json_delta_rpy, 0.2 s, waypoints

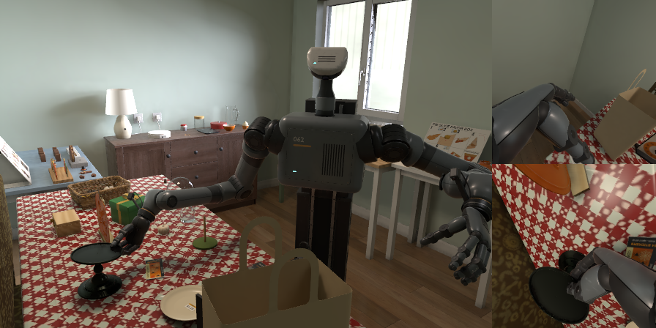R 417 -616 114, 99 -12 -7, -9 -18 -98, 0, tips 17 41 123, 24 55 125, 6 52 124, -13 49 121. L 488 332 309, 33 -71 -63, -90 -43 1, 96, tips 17 13 122, 29 -106 123, 6 -107 125, -18 -107 121. Base. Camera 1320 180 715, -91 -33 -27, -34 94 1

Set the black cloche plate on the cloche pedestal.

{"right": {"position": {"x": 1.9, "y": -0.7, "z": -1.1}, "rotation": {"roll": 0.1, "pitch": 0.1, "yaw": 0.0}, "thumb": {"thumb_x": 5.1, "thumb_y": 35.3, "thumb_z": -19.0}, "index": {"index_x": -2.0, "index_y": -21.8, "index_z": -10.9}, "middle": {"middle_x": 0.0, "middle_y": -11.1, "middle_z": -5.8}, "ring": {"ring_x": 0.0, "ring_y": -5.1, "ring_z": -2.6}}, "left": {"position": {"x": 0.3, "y": -0.2, "z": -0.2}, "thumb": {"thumb_x": -0.1, "thumb_y": 0.0, "thumb_z": 0.0}, "middle": {"middle_x": 0.0, "middle_y": 0.1, "middle_z": 0.0}}}
